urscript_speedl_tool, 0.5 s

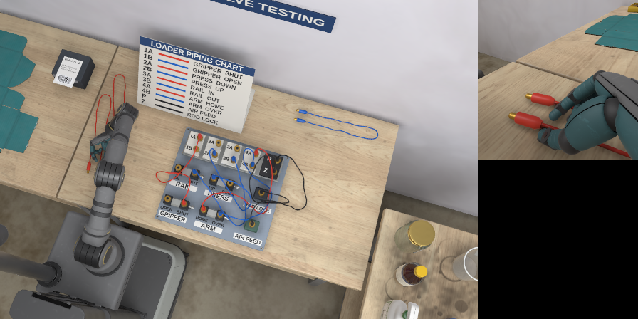R -488 1951 588, -6 69 -72, -100 0 8, 6, tips 13 26 105, 13 53 105, 5 37 62. Base. Camera 1957, 2 96 29, 100 -2 0

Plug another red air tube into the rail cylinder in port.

speedl(in_tool([-0.001, 0.000, 0.000, -0.01, -0.01, 0.01]), a=5)
rq_move(255)
set_thumb([-0.001, 0.011, 0.000])
set_index([0.000, -0.011, 0.000])
set_middle([0.000, 0.000, 0.000])
set_base([0.000, 0.000, 0.000])
